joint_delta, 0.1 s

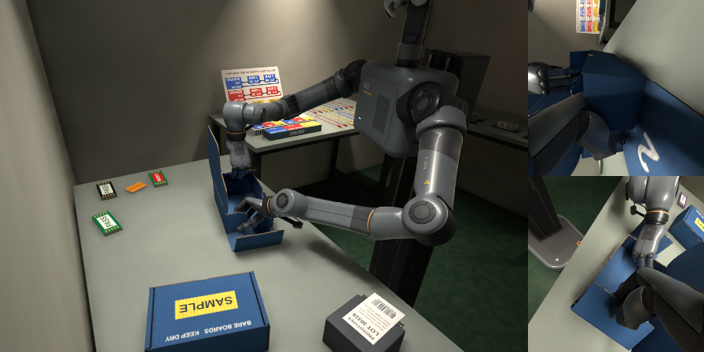R joints 49 36 -47 99 64 -98 -37, 541 -111 123, 6 -52 -85, -10 84 -53, 0, tips 16 40 123, 24 53 125, 6 54 125, -13 54 123. L joints 24 50 -61 105 12 -18 -15, 567 73 22, 70 -1 -72, -8 99 -9, 0, tips 17 -34 122, 24 -48 123, 6 -47 124, -13 -47 120. Torso joints 660. Base. Camera 665 915 644, -18 -87 -46, -98 19 3

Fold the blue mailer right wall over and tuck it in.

R502496498494499501500500t508536480i498476488m500488493r501488494 L492495504493492508498500t505466483i498519489m500511493r500503498 B500500500
